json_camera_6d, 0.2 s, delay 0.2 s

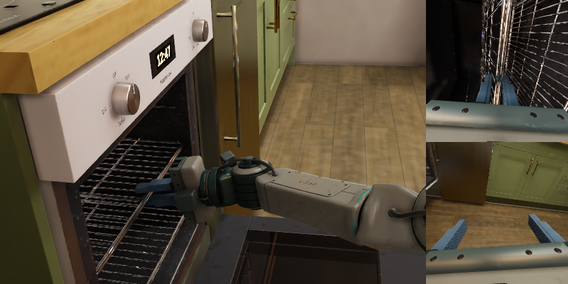R 1053 -305 1266, -86 13 50, 29 -68 67, 110. L -124 96 890, -93 12 34, 26 89 39, 16. Camera 1022, -6 -89 -45
{"right": {"position": [1.053, -0.305, 1.266], "rotation": [-0.424, -0.723, -0.546, 0.289, -0.679, 0.675], "gripper": 0.110}, "left": {"position": [-0.124, 0.096, 0.890], "rotation": [0.253, -0.447, 0.858, 0.255, 0.886, 0.387], "gripper": 0.016}}

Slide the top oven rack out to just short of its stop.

{"right": {"position": [1.052, -0.305, 1.266], "rotation": [-0.424, -0.722, -0.546, 0.289, -0.680, 0.674], "gripper": 0.110}, "left": {"position": [-0.108, 0.097, 0.886], "rotation": [0.252, -0.448, 0.858, 0.266, 0.884, 0.383], "gripper": 0.000}}
